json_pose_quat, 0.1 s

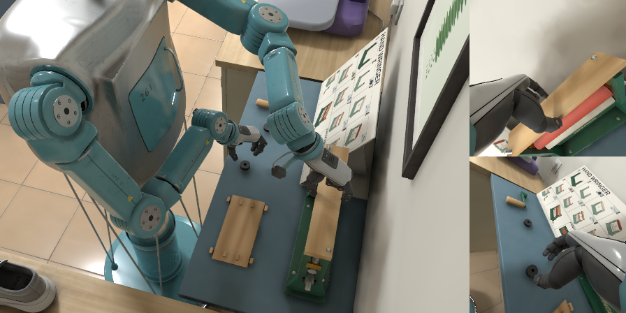R 301 104 68, 0 0 -100, 76 65 0, 43, tips 15 18 124, 24 76 125, 6 76 125. L 541 -79 237, 2 0 -100, -100 -3 -2, 31, tips 16 -18 124, 15 -83 125, 6 -45 63. Base. Camera 506 -688 1145, -17 57 -80, 96 29 0
{"right": {"position": [0.301, 0.104, 0.068], "rotation": [0.000, -0.417, -0.909, -0.001], "gripper": 0.043, "thumb": [0.015, 0.018, 0.124], "index": [0.024, 0.076, 0.125], "middle": [0.006, 0.076, 0.125]}, "left": {"position": [0.541, -0.079, 0.237], "rotation": [0.007, -0.716, 0.698, -0.006], "gripper": 0.031, "thumb": [0.016, -0.018, 0.124], "index": [0.015, -0.083, 0.125], "middle": [0.006, -0.045, 0.063]}, "base": [0.000, 0.000, 0.000]}

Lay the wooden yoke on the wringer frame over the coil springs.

{"right": {"middle": [0.006, 0.075, 0.125]}, "left": {"position": [0.541, -0.079, 0.233], "rotation": [0.008, -0.717, 0.697, -0.007], "gripper": 0.015, "thumb": [0.018, -0.039, 0.120], "index": [0.017, -0.061, 0.122]}}
